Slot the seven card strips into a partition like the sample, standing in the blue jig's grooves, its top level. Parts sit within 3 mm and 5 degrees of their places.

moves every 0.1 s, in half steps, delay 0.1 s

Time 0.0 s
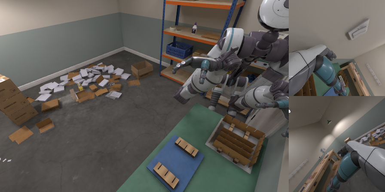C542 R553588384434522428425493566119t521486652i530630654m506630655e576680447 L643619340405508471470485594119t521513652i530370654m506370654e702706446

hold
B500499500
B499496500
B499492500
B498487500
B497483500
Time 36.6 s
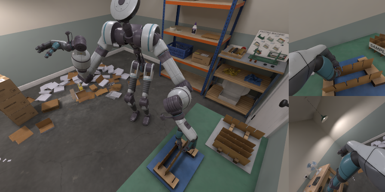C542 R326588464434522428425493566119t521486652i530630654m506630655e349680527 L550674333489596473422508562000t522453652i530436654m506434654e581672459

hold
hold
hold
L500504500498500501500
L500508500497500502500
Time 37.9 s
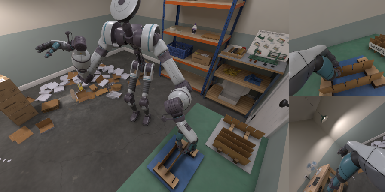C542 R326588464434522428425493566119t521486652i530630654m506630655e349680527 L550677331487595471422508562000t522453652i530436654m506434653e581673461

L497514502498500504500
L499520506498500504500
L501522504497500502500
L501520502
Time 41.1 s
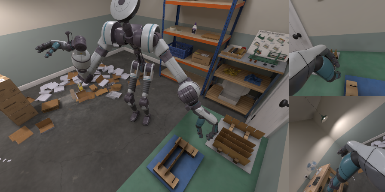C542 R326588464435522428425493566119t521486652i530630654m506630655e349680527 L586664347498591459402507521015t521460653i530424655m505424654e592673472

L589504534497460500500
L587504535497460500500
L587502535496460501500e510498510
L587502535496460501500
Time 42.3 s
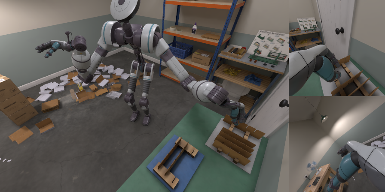C542 R326588464435522428425493566119t521486652i530630654m506630655e349680527 L645665370530587462419502441015t521460653i530424655m505424654e597671476

L581520530497474500500
L554526520497484500500
L528526512
L509518506
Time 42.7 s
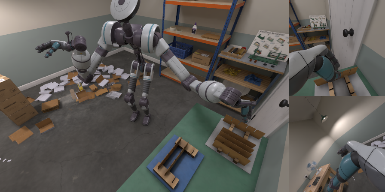C542 R326588464435522428425493566119t521486652i530630654m506630655e349680527 L660669376535587465429499430015t521460653i530424655m505424654e597671477

L503508500502500499500
hold
hold
hold
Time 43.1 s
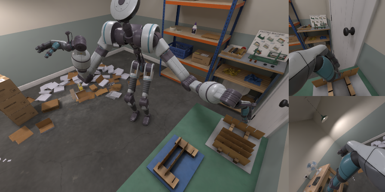C542 R326588464434522428425493566119t521486652i530630654m506630655e349680527 L660670376535587465429500429015t521460653i530424655m505424654e597671477

L502508499e504498505
L502516496
L504526495
L502534496
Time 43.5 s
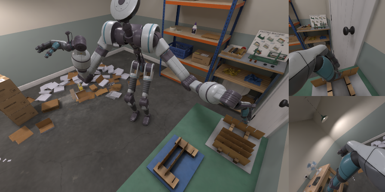C542 R326588465434522428425493566119t521486652i530630654m506630655e349680527 L661673376535587465429500429015t521460653i530424655m505424654e597672478

L502538499
L500536500499500498500
L500528500
L500522500
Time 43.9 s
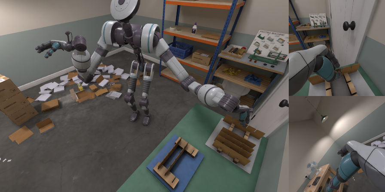C542 R326588464434522428425493566119t521486652i530630654m506630655e349680527 L661681376535587465429501429015t521460653i530424655m505424654e595674479

hold
hold
hold
L500500500
Lt500498500i500502500m500501500
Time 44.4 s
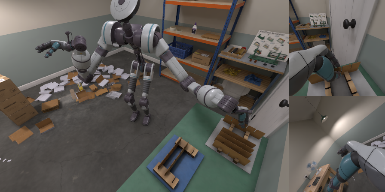C542 R326588464434522428425493566119t521486652i530630654m506630655e349680527 L661682376536587465429501429015t521460653i530424655m505424654e595675479

Lt500495500i500505500m500504500
Lt500495500
Lt500495500i500505500m500504500
Lt500495500i500505500m500504500
Lt500495500i500505500m500504500
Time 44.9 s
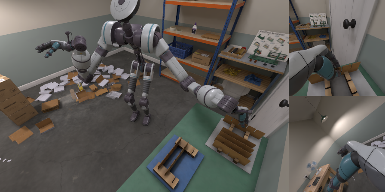C542 R326588464434522428425493566119t521486652i530630654m506630655e349680527 L661682376536587465429501429004t522454653i530430655m505429654e595675479

Lt500495500i500505500m500505500
Lt500500499i500501499m500505500
Lt500495498i499504498m501501499
Lt501487495i499508497m501502498
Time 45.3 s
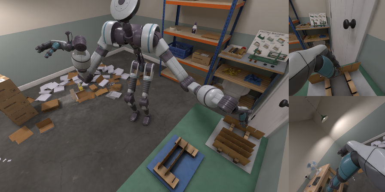C542 R326588464434522428425493566119t521486652i530630654m506630655e349680527 L661682376536587465429501429000t521453654i530432655m505433655e595675479

Lt502480493i499511496m501503497
Li500512496m500504498
L500498500
L500486500
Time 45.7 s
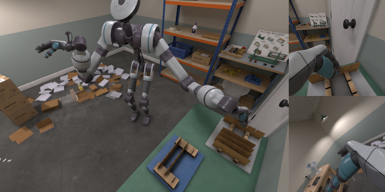C542 R326588464434522428425493566119t521486652i530630654m506630655e349680527 L661682376536587465429501429000t522451653i530433655m506432654e595675479

L500470500
L500440500e519476489
L498416501e524466482
L492398496e524458475
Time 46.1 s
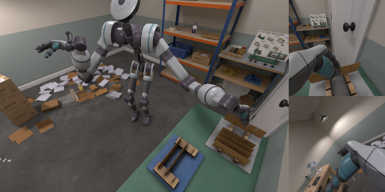C542 R326588464434522428425493566119t521486652i530630654m506630655e349680527 L661673376536587465429501429000t522451653i531434655m506432654e598671477

L480402490501504502500
L451432474503516500500
L422468460502530499500
L406492452502536499500
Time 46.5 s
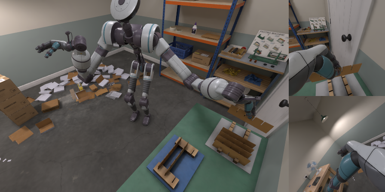C542 R326588465434522428425493566119t521486652i530630654m506630655e349680527 L654656372533587463424501435000t522451653i531434655m506432654e599666473

L403498452502538499500e487512499
L406502452502540499500e490510500
L409502452500540500500e490510500
L412502453501540502500
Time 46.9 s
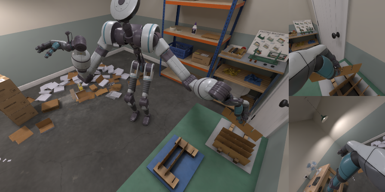C542 R326588464434522428425493566119t521486652i530630654m506630655e349680527 L634656361523587457409504458000t522451653i531434655m506432654e597668472

L412500453501540502500
L414500453500540500500
L416502455502540499500e492504496
L417502457502540499500e495500494
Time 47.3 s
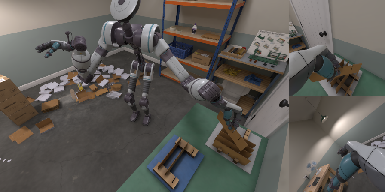C542 R326588464434522428425493566119t521486652i530630654m506630655e349680527 L615655351511588453401504485000t522451653i531434655m506432654e594669470

L418500455501540502500e494500492
L417500454501540502500
L417500454500542500500
L414502453500542500500
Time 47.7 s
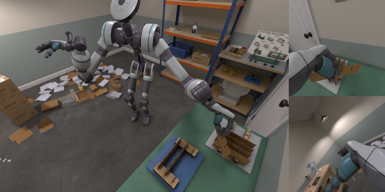C542 R326588464434522428425493566119t521486652i530630654m506630655e349680527 L597656342498589454401505513000t522451653i531434655m506432654e592668467

L414500453500540500500
L410500451501540502500e485492476
L408500451501540502500
L405500448500540500500
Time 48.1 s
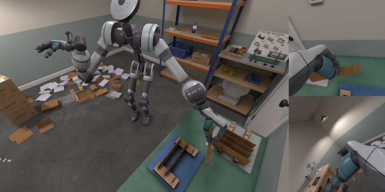C542 R326588464434522428425493566119t521486652i530630654m506630655e349680527 L578656332486590458409505541000t522451653i531434655m506432654e589667461

L402502447500538500500
L406504449501534502500
L417506454500530503500
L442512468498520501500m501505497
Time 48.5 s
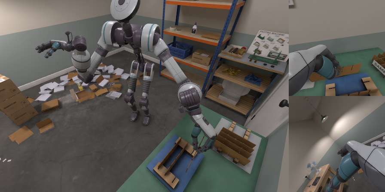C542 R326588464434522428425493566119t521486652i530630654m506630655e349680527 L559656321477590464422505563000t522451653i531434655m506432654e582665453

L468518483
L488514494498502501500
hold
hold
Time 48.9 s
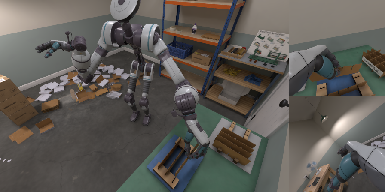C542 R326588464434522428425493566119t521486652i530630654m506630655e349680527 L552658318474590465427505568000t522451653i531434655m506432654e579666452

hold
L499512498
L499526498500498503500
L500544500499496506500e499516516
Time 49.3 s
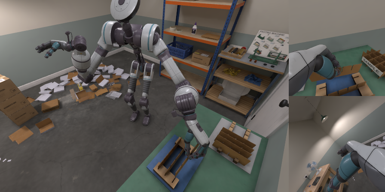C542 R326588464434522428425493566119t521486652i530630654m506630655e349680527 L552660318474590465427505568000t522451653i531434655m506432654e579667453

L502554499499494506500e498520518
L500550497499496506500
L499538498
L500520500498498501500
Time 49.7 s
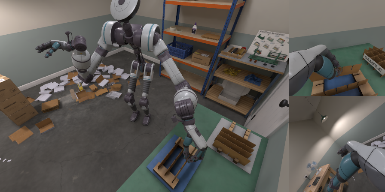C542 R326588464434522428425493566119t521486652i530630654m506630655e349680527 L552670317471589464424502566000t522451653i531434655m506432654e578671456

L498514501500498500500
L497510500
L496508498
L494506499t503482494
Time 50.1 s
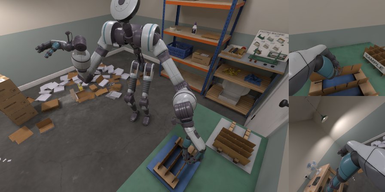C542 R326588464434522428425493566119t521486652i530630654m506630655e349680527 L552673317471588463424502565000t522451653i531434655m506432654e578672457

L493504500
L493502500
L493502500
L494502499
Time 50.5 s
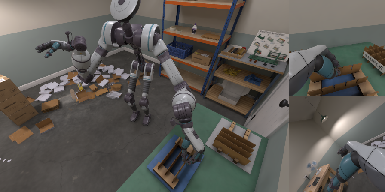C542 R326588464434522428425493566119t521486652i530630654m506630655e349680527 L551673317471588463424502565000t522451653i531434655m506432654e577672457

L494504499
L498506497
L499510496
L499506496
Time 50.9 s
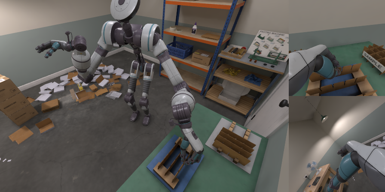C542 R326588464434522428425493566119t521486652i530630654m506630655e349680527 L550674317471589463424502565000t522451653i531433655m506432654e576673457

hold
hold
hold
L502504499497500502500
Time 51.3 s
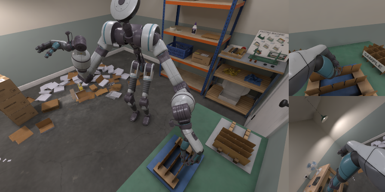C542 R326588464434522428425493566119t521486652i530630654m506630655e349680527 L550675316471589463424502565000t522451653i531433655m506432654e576673457

L502508499
L500508497498500504500
L499506496
L499506496
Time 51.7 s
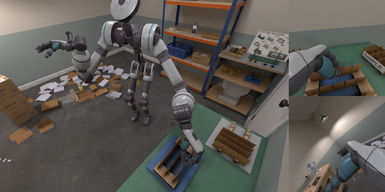C542 R327588465434522428425493566119t521486652i530630654m506630655e349680527 L550676316469587462424502565000t522451653i531433655m506432654e576674458

L499506496498500501500
L499504496
L499506496
L498508497498500501500
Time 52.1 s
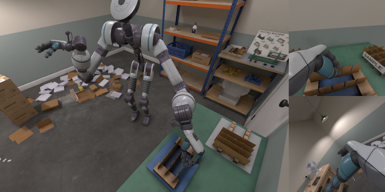C542 R326588465434522428425493566119t521486652i530630654m506630655e349680527 L551676316469587461424502565000t522451653i531433655m506432653e576674458

L494512499
L497518502498500501500
L498522504498500504500
L500524503
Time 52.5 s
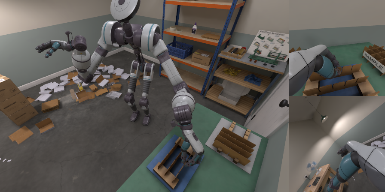C542 R326588465434522428425493566119t521486652i530630654m506630655e349680527 L551678316468586460424502565000t522451653i531433655m506432653e576675460

L501520502497500502500
L498514501
hold
hold
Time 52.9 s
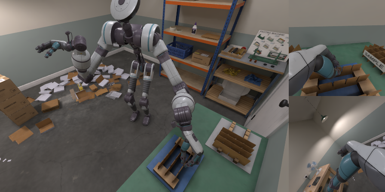C542 R326588465434522428425493566119t521486652i530630654m506630655e349680527 L551681317467585459424502565000t522451653i531433655m506432654e576677462

hold
L499506498t502491497i499506497m500503499
Lt499500500i500501500m500501500
Lt500501500i500499500m500499500
hold
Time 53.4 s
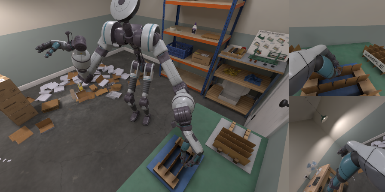C542 R326588465434522428425493566119t521486652i530630654m506630655e349680527 L551681317467585459424502565000t522452654i531432655m506431654e576677462

Lt500500499i500499500m500499500
Lt500501500i500499500m500498500
Lt500505500i500495500m500494500
Lt500508500i500491499m500492500
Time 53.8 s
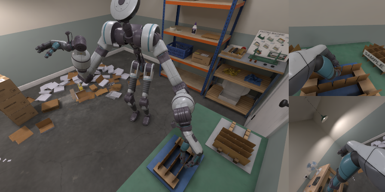C542 R326588464434522428425493566119t521486652i530630654m506630655e349680527 L551681317467585459424502565004t522454653i531430655m506428654e576677462

Lt500506500i499493500m500494501
Li499497500m500498501
Lm500501500
hold
L500492500
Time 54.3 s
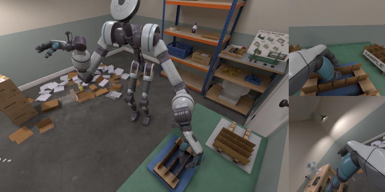C542 R326588464434522428425493566119t521486652i530630654m506630655e349680527 L551681317467585459424502565016t522460653i530424655m506424654e576677462

L500480500
L501456502e511482487
L505430504
L522426514500494500500
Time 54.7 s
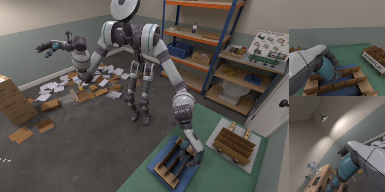C542 R326588464434522428425493566119t521486652i530630654m506630655e349680527 L551673317467585459424502565016t522460653i530424655m506424654e578674459

L543446528501480502500
L558474539503468500500
L566490544503462500500
L566500544502462499500e512508521
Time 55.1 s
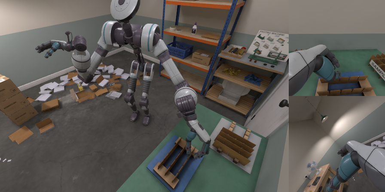C542 R326588464434522428425493566119t521486652i530630654m506630655e349680527 L562665324475585454412501548016t522460653i530424655m506424654e580674461

L563502543502462499500e511508519
L563504543502460499500e505506514
L561502540503460500500e501506509
L558504539503460500500
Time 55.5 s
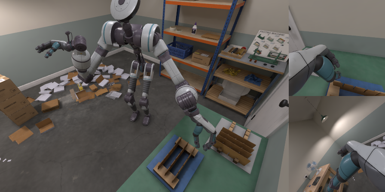C542 R326588464434522428425493566119t521486652i530630654m506630655e349679527 L576665333488585449403500523016t522460653i530424655m506424654e582676465

L557504538502460499500
L557502538502460499500
L559502537504460499500
L559504537504460499500
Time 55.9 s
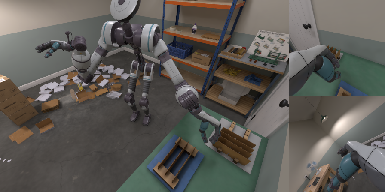C542 R326588464434522428425493566119t521486652i530630654m506630655e349680527 L589665341503586448400500495016t522460653i530424655m506424654e581677466

L557502535502460499500e504494495
L559502537502460499500
L560502538502460499500
L560502538503460500500
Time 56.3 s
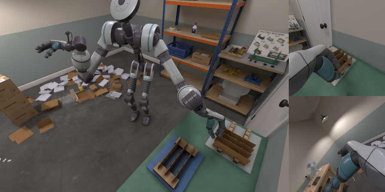C542 R326588464434522428425493566119t521486652i530630654m506630655e349680527 L601666349517586451406500467016t522460653i530424655m506424654e581676465

L564502537503460500500e452518481
L567500538502460499500e413534472
L567506541503460498500e406530469
L567510541503462498500e426516472
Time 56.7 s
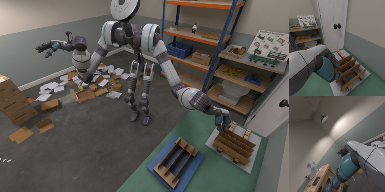C542 R326588464434522428425493566119t521486652i530630654m506630655e349680527 L616666358528586458418499442016t522460653i530424655m506424654e568681461

L565520542503466498500e439512480
L552528534503476498500e453512490
L531528519e466514497
L516522508500496497500e474512502
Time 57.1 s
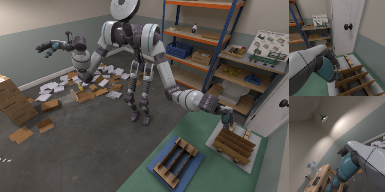C542 R327588464434522428425493566119t521486652i530630654m506630655e349680527 L627670365535587465429500430016t522460653i530424655m506424654e558684458

L505514504e477508499
Le483504497
hold
L500502500
